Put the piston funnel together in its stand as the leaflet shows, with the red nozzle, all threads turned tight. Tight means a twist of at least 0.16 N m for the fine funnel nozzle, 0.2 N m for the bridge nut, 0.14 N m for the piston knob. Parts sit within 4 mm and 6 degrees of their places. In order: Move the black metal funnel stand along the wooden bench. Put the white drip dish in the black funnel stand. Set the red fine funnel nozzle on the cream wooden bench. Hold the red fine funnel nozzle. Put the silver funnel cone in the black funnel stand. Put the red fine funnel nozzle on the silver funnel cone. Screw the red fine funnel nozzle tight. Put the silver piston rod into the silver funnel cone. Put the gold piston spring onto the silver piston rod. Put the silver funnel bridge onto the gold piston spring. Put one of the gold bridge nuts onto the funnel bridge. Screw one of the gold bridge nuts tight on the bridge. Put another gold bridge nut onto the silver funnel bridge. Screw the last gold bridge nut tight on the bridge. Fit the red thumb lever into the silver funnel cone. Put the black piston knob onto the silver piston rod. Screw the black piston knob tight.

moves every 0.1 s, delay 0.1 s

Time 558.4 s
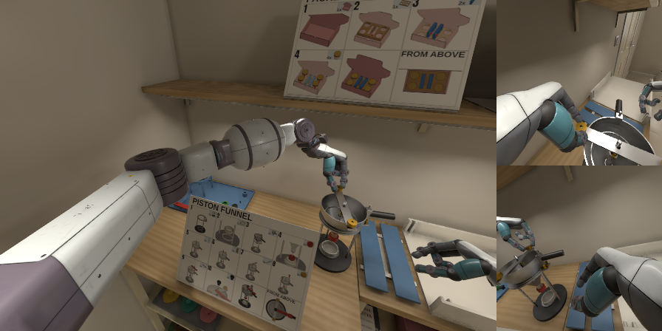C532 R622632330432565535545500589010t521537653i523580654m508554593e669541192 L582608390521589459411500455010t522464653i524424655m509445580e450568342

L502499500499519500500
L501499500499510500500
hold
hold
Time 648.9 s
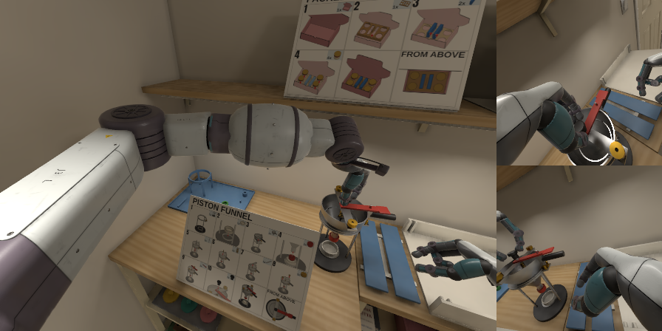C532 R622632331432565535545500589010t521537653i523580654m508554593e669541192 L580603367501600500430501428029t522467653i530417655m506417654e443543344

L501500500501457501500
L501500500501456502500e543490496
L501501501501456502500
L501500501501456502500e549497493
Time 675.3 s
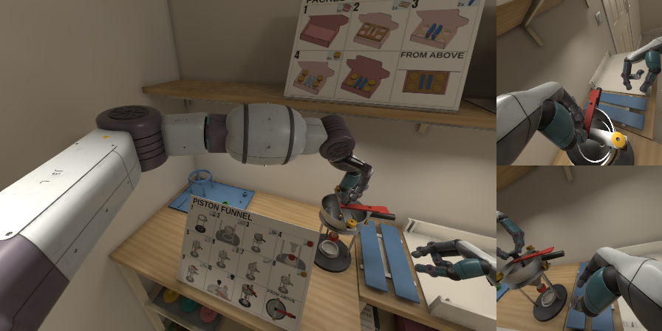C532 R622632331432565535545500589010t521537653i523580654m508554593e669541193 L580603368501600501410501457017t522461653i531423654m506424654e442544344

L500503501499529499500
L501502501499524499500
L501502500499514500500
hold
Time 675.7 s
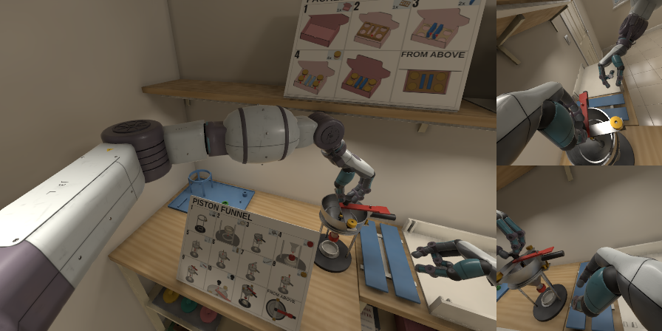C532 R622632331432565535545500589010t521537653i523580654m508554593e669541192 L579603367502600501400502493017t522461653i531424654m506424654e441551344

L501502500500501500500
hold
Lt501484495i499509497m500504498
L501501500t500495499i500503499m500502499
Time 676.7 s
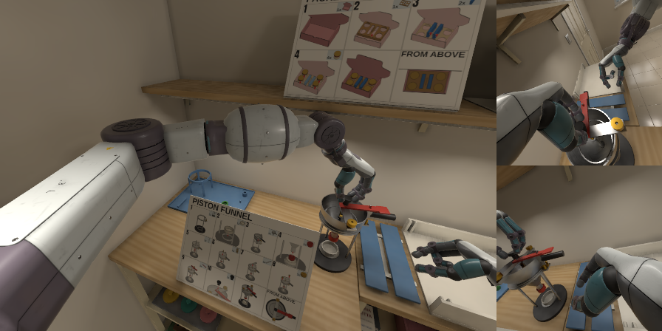C532 R622632331432565535545500589010t521537653i523580654m508554593e669541192 L579603367501600500401501485022t522464653i531421655m505422654e441550344

L500501499500466500500t500503500i500497500
L501501499500463500500m500498500
L501500500500461501500
L501501500500460501500t500499500m500499500
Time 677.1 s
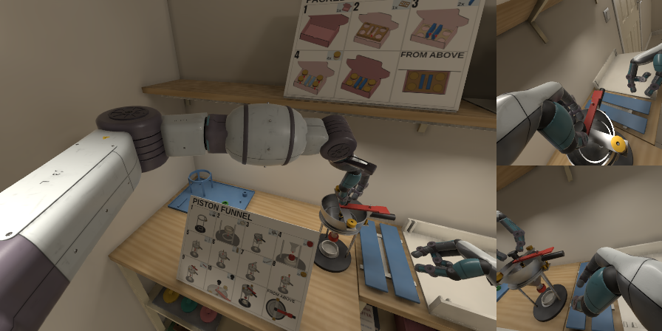C532 R622632331432565535545500589010t521537653i523580654m508554593e669541192 L580603367502600500420502440029t522467653i531418655m505418654e441544344

L501501501501459501500t500499500i499499500e530489500
L501501500501458501500
L501500501501457502500e542491497
L501499501501457502500
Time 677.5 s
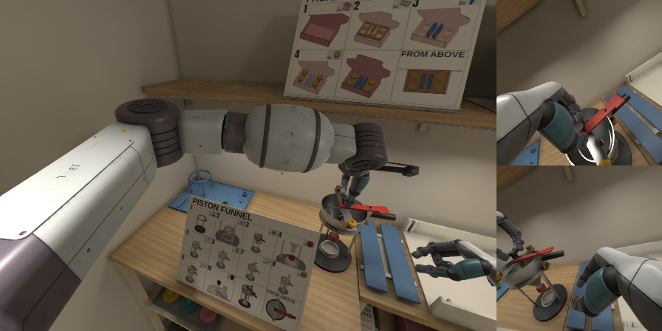C532 R622632330432565535545500589010t521537653i523580654m508554593e669541192 L580603367502600500466501406029t522467653i530417655m505418654e451540344

L501499501501457502500
L500502500500460502500e545501493
L500501500500465503500
L500499500501475503500
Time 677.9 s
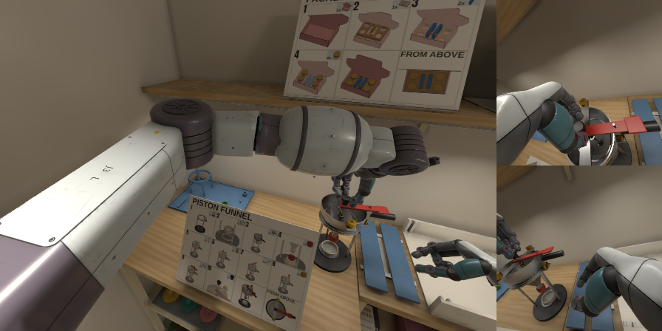C532 R622632331432565535545500589010t521537653i523580654m508554593e669541192 L580603368501600501523501403029t522467653i530417655m505418654e468540342

L500500500500488502500
hold
L499500500
hold
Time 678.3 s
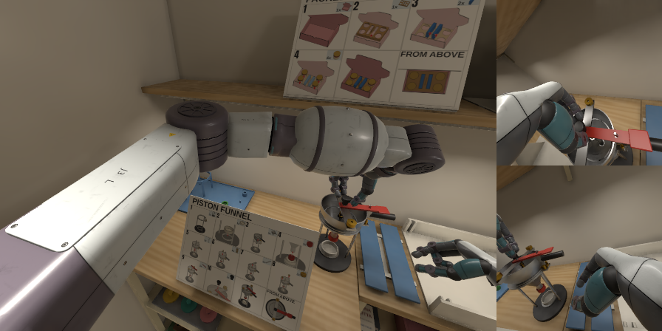C532 R622632331432565535545500589010t521537653i523580654m508554593e669541192 L580603368500600501539501408029t522467653i530417655m505418654e476541340

hold
hold
L501501500
hold
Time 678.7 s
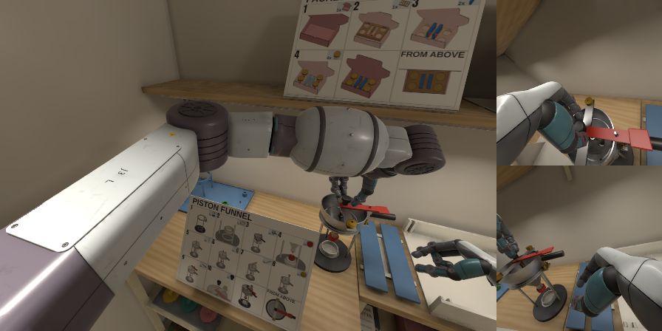C532 R622632331432565535545500589010t521537653i523580654m508554593e669541192 L580603368499600501538501408029t522467653i530417655m505418654e476541340

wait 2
Lt500499500i500502500m500501500
Lt500496500i500505500m500505500
hold
L500500501t499496500i500505500m500505500
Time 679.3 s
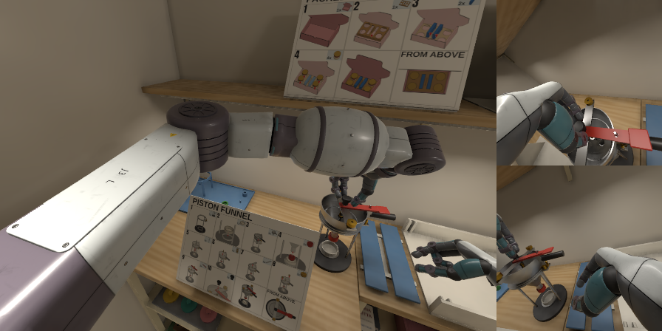C532 R622632331432565535545500589010t521537653i523580654m508554593e669541192 L580603368499600501538501408026t522465653i530419655m505419654e476541340

Lt499500500i500505500m500505500
Li500501500m501500500
Lt501492498i500504498m501501499
Lt502482495i500508497m500503498
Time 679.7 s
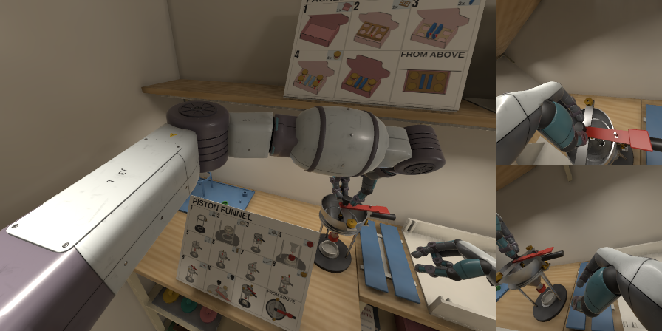C532 R622632331432565535545500589010t521537653i523580654m508554593e669541192 L580603368499600501538501408021t521465653i530423655m506424655e476541340

Lt502478493i500512495m500506497
Lt502480494i500512496
Li499513496m501507497
L500501500
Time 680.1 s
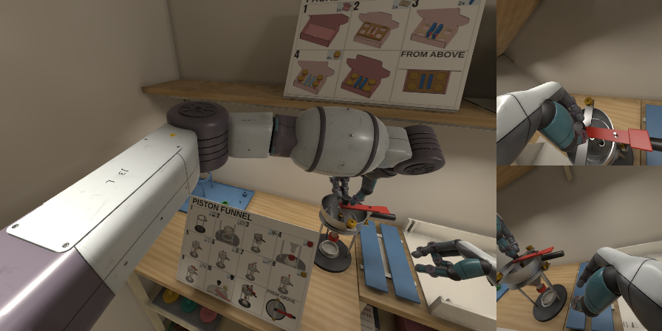C532 R622632331432565535545500589010t521537653i523580654m508554593e669541192 L580603368499600501538501408018t522461652i530423654m506423654e476541340

L500503500500501500500
L500504499500508500500
L500505499500517500500
L499505500500526500500e473496506
L499505500500530499500e467496506
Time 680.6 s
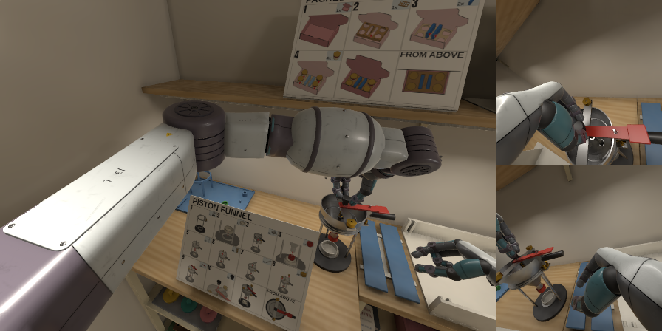C532 R622633331432565535545500589010t521537653i523580654m508554593e669541193 L580604368499600502528502404018t522461653i529423654m506423654e473541341

L499505500500532499500e465499506
L499505500499533499500e464502505
L499505500499533500500e465504504
L499505500499533499500e466506503
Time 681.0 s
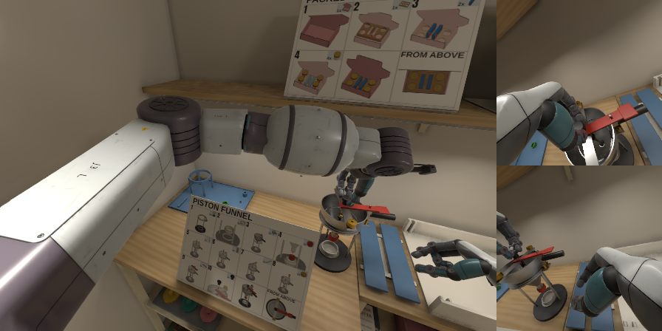C532 R622632331432565535545500589010t521537653i523580654m508554593e669541193 L580604368500600502485502401018t522461653i529423654m506423654e461539343

L499505500499533499500e468508503
L499505500499533499500e470510502
L499504501500532499500e474511501
L499504501500532499500e477510500
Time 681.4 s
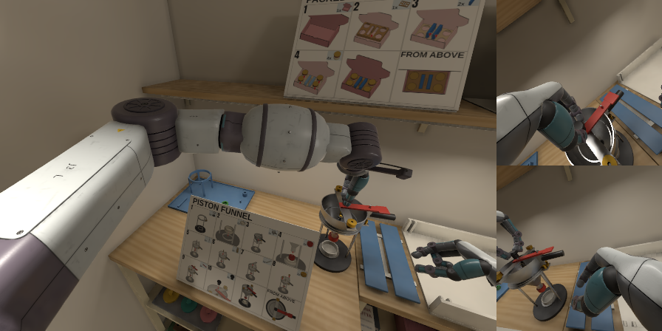C532 R622633331432565535545500589010t521537653i523580654m508554593e669541193 L580604368500600502442501418018t522461653i529423654m506423654e449540344

L499505501499532499500e481511500
L499504501499533499500e486514501
L499504501499533499500e490517501
L500504501499532499500e496520501
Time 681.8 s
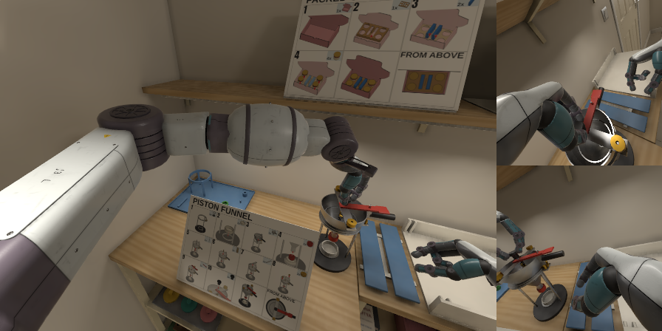C532 R622632331432565535545500589010t521537653i523580654m508554593e669541193 L580604368500600502412501452018t522461653i529423654m506423654e442544344

L500503502499529499500e501520500
L500501501499524499500
L501501501499514499500
hold
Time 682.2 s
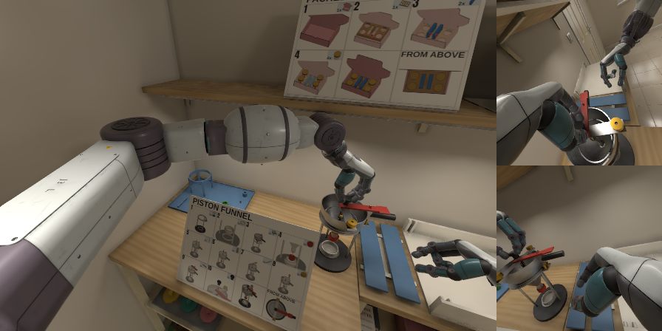C532 R622632331432565535545500589010t521537653i523580654m508554593e669541192 L579604367502600501401502490018t522461653i529423654m506423654e441550344

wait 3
L501501500t501485496i500509497m500504499
L501500500t500495499i500503499m500501500
Lt500501500i500499500m500499500
L501499500500499500500
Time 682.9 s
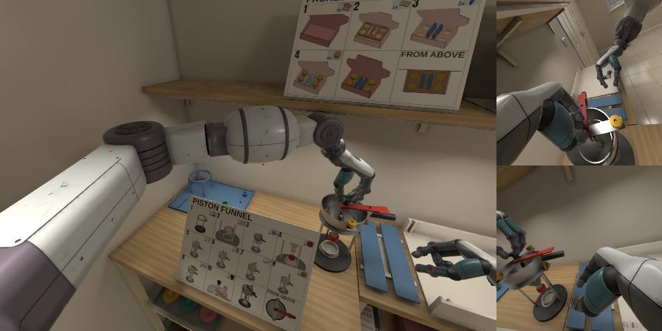C532 R622632331432565535545500589010t521537653i523580654m508554593e669541192 L579603367502600500400502494019t523462653i530423654m506423654e442552344

L501499500500489500500i500499500
L501500500500478500500t500500499i500499500m500499500
L500500500500469500500t500502500i500497500m500497500e497483499
L500501499500466501500m500497500
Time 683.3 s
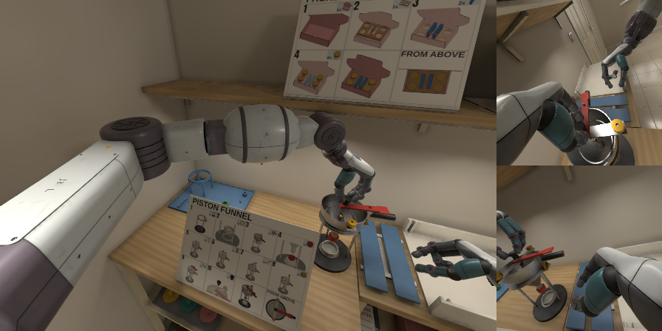C532 R622632331432565535545500589010t521537653i523580654m508554593e669541192 L580603367502600500402502480022t523465653i530422654m506422654e441548344

L501500499500464501500
L502501500501462501500i500498500m500498500
L501501500501460501500t499501500m500498500
L501501501501458501500
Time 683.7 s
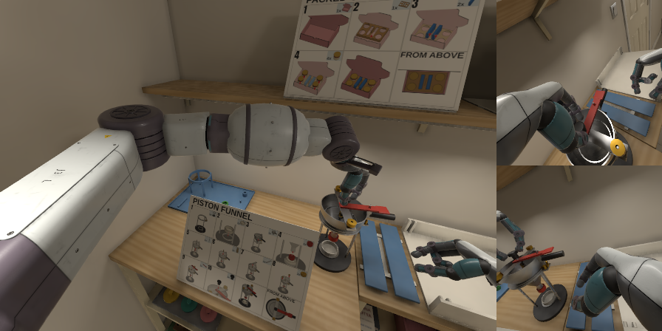C532 R622633331432565535545500589010t521537653i523580654m508554593e669541193 L580603368501600500424501435027t523466653i530419654m506419654e443543344

L501500500501457501500i500499500e536490499
L501501500501457501500
L501500501501458502500e544493496
L501500501500458502500
